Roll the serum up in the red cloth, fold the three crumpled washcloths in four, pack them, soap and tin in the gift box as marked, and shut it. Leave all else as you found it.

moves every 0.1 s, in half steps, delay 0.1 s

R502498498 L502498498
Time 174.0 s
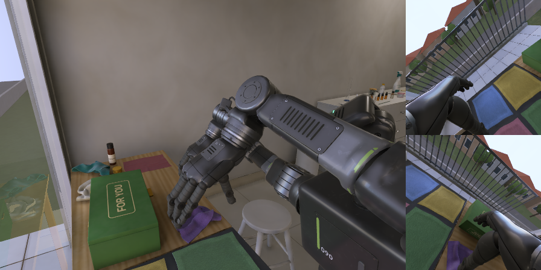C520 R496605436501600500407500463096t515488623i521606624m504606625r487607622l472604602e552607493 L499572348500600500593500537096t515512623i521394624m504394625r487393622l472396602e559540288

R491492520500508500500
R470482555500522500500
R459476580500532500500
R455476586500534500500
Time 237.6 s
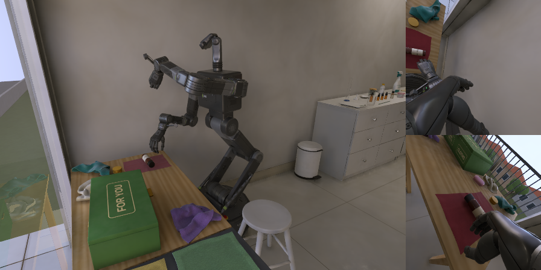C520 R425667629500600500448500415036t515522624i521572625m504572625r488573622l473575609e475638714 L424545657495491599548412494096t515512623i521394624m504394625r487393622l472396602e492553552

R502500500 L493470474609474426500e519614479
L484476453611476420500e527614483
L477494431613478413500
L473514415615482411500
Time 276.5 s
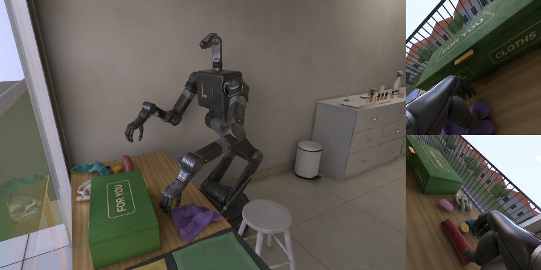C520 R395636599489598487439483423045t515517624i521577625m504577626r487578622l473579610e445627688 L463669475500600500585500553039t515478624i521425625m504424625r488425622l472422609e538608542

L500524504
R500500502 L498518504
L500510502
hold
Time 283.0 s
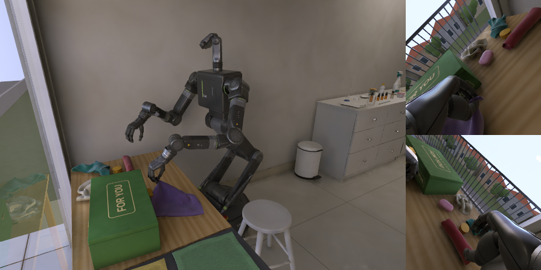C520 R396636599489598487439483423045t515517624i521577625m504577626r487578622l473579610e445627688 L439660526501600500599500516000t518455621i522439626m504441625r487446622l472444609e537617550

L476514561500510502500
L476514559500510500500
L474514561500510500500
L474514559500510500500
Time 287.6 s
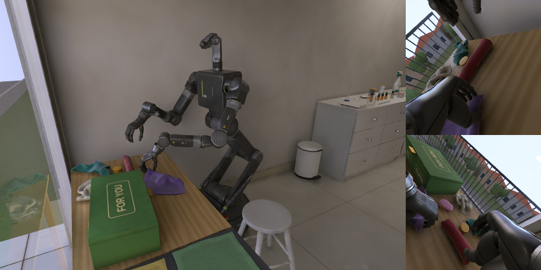C520 R395636599489598487439483423045t515517624i521577625m504577626r487578622l473579610e445627688 L420670570500600500600500495032t515477624i521429625m504429625r487429622l472427610e522624567

L521456467
L536454441500498500500t500502500
L545452424500496500500
L547452422500496500500
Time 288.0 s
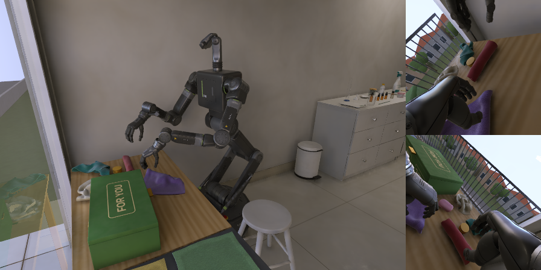C520 R395636599489598487439483423045t515517624i521577625m504577626r487578622l473579610e445627688 L425660561500600499600500496038t515480624i521427625m504427625r487426622l472424610e527622559

L545450424500496500500
L543450424500496500500r500499500
L543452426500496500500
L545452424500496500500
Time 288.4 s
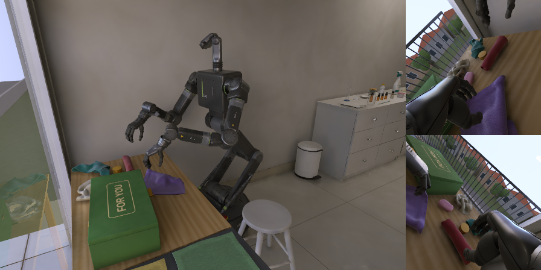C520 R396636599489598487439483423045t515517624i521577625m504577626r487578622l473579610e445627688 L434650545500600500600500499039t515480624i521427625m504426625r487426622l472424610e535617551

L545450424500496500500
L545450426500496500500i500499500m500499500l500499500
L545450424500496500500
L541454430
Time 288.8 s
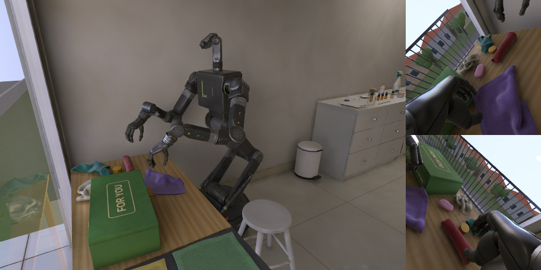C520 R396636599489598487439483423045t515517624i521577625m504577626r487578622l473579610e445627688 L444640528500600500600500502039t515480624i521426625m504426625r487425622l472424610e542611544

L526470457500498498500
L510490488
hold
hold
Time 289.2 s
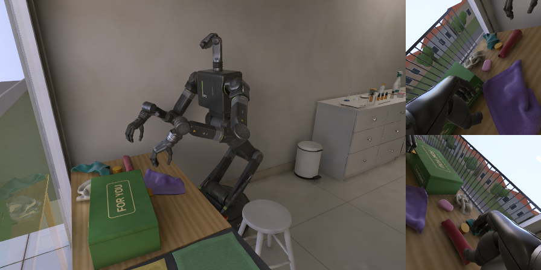C520 R396636599489598487439483423045t515517624i521577625m504577626r487578622l473579610e445627688 L449636520500600500600500503040t515480624i521426625m504426625r487425622l472423610e543608541

hold
hold
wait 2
R517520479502502498500e501500486 L500496504
R532542455506504494500e497494478
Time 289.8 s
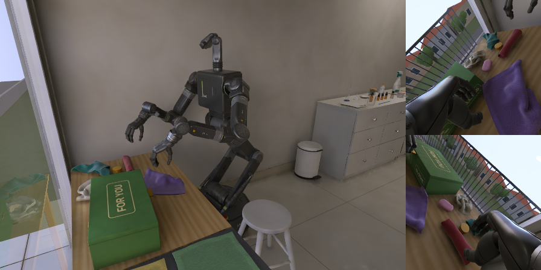C520 R396636599489598487439483423045t515517624i521577625m504577626r487578622l473579610e445627687 L449636520501600500600499503040t515480624i521426625m504426625r487425622l472423610e543608541

R540552444508504494500e489488474 L500498502
R540550444506504494500e485482475
R538552446506506494500e485482471
R538552446506506494500e489482462
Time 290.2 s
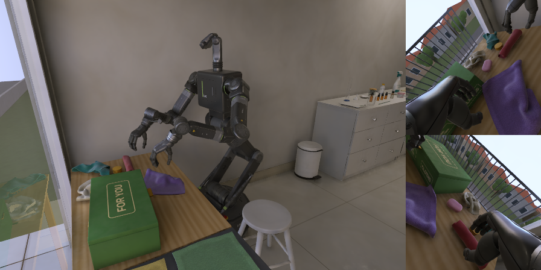C520 R404648587494600492436490424045t515517624i521577625m504577626r487578622l473579610e442624681 L448636521501600500600499503040t515480624i521426625m504426625r487425622l472423610e543608541

R538552448506504494500e504490454
R538550446506504494500e520496445
R540550446506504494500e530496439
R538550450506504496500e530494443
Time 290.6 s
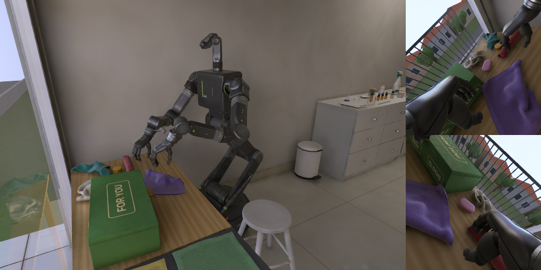C520 R412660575498600498433497426045t515517624i521577625m504577626r487578622l473579610e445623670 L448636521501600500600499503040t515480624i521426625m504426625r487425622l472423610e543608541

R523538471
R508528492
R500522502500500500500
R500520504
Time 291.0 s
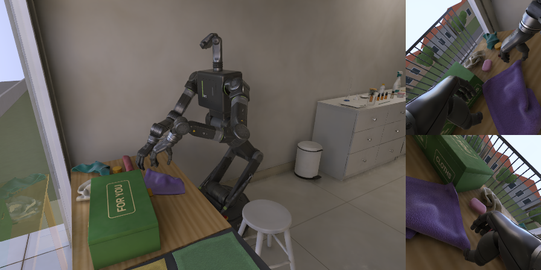C520 R416668570499600500432500427045t515517624i521577625m504577626r487578622l473579610e449622665 L448636521501600500600499503040t515480624i521426625m504426625r487425622l472423610e543608541

R500520502
R500520502
R502522502
R500520504
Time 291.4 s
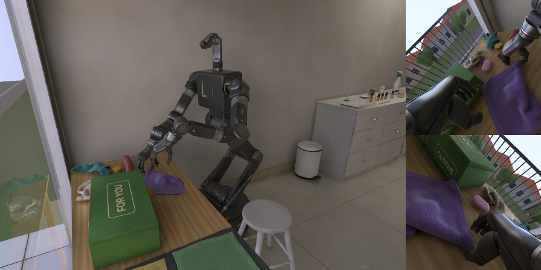C520 R416673570499600501432500427045t515517624i521577625m504577626r487578622l473579610e450623665 L448636521501600500600499503040t515480624i521426625m504426625r487425622l472423610e543608541

R500510502
hold
R500498502
Rt500503500i500497500m500498500r500497500l500499500
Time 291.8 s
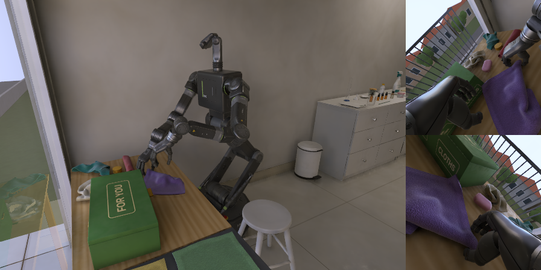C520 R416675570499600500432500427045t515517624i521577625m504577626r487578622l473579610e450623665 L448636521501600500600499503040t515480624i521426625m504426625r487425622l472423610e543608541

Rt500505500i500498500r500494500l500494500
Rt501511498i500495499m500497499r500494500
Rt501512498i500495499m500496499r500495500l500494500
Rt501512498i500493499m500496499r500496500
Rt501512497i500492499m500495499l500497500
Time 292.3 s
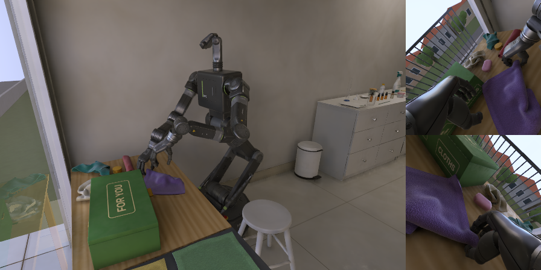C520 R416675570499600500432500427030t516527623i521571624m504573625r487571622l473573610e450623665 L448636521501600500600499503040t515480624i521426625m504426625r487425622l472423610e543608541

Rt501512497i500492499m500494499r500497500l500497500
Rt501511497i500492499m500494499r500496500l500496500
Rt500510498i500493499m500494500r500496500l500496500
Rt500506499m500495500r500496500l500496500
